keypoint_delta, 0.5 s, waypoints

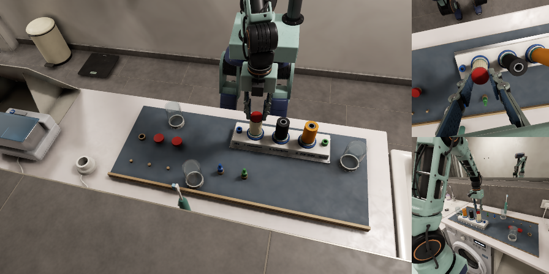R 90 747 616, 0 100 -1, 98 0 -18, 36. Base. Camera 914, -8 81 58, 100 9 0

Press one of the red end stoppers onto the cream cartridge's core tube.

R500518499510500498490500502 B500500500
